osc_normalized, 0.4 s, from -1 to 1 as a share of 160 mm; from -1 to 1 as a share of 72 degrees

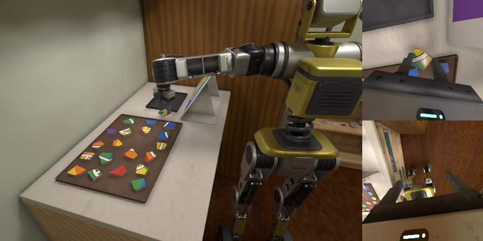R 321 -117 1259, 0 0 -100, 0 -100 0, 110. L 236 559 918, 0 0 -100, -59 -80 0, 48. Base. Camera -667 423 1441, 84 5 -54, 5 -100 0

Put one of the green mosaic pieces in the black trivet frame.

[0.000, 0.000, 0.000, 0.000, 0.000, 0.000, -1.00, 0.660, -0.215, 0.000, -0.002, -0.002, 0.381, 0.28, 0.000, 0.000, 0.000]
